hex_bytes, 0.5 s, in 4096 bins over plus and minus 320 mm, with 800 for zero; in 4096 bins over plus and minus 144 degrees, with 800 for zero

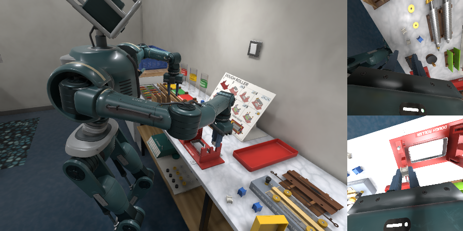R 210 492 670, -2 100 0, -41 -1 91, 18. L 14 420 1054, 1 100 0, 98 -1 -21, 36. Base. Camera 597, 2 48 88, 100 -4 0

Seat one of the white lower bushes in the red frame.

80280481F800800800FF8800800800800800800AC1800800800
